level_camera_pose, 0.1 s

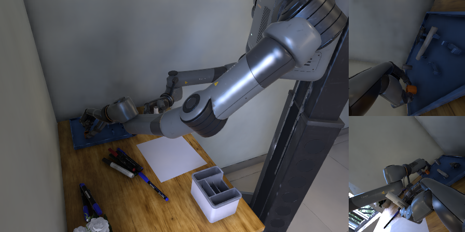R -47 533 770, 16 10 -98, -99 5 -16, 12, tips 17 31 123, 25 59 125, 6 60 124, -14 43 56. L -310 594 746, -57 79 -25, 58 17 -80, 6, tips 16 -30 123, 25 -61 125, 6 -44 73, -13 -40 65. Base. Camera 625, 3 56 83, 100 -5 0
R488633443516510402401505484012t500500500i500500500m500500500r500500500 L422649437443579475558517420006t500500500i500500500m500500500r500500500 B500500500

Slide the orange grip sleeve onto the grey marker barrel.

R488633443516510402401505484000t503517495i499490497m500494497 L422648437443579475558517420000t502489498i499510496m500500497r500500497
